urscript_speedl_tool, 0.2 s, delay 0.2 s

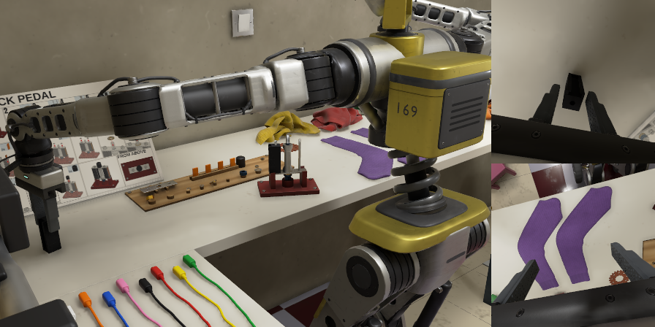R 383 295 1378, 0 100 0, -82 0 -57, 110. L -418 463 913, 0 100 0, -76 0 65, 41. Base. Camera 1347, -1 36 93, 100 3 0

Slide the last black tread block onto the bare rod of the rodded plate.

speedl(in_tool([0.000, 0.000, 0.000, 0.00, 0.00, 0.00]), a=5) # right
rq_move(0) # right
speedl(in_tool([0.000, 0.000, 0.000, 0.00, 0.00, 0.00]), a=5) # left
rq_move(221) # left
set_base([0.000, 0.000, 0.00])
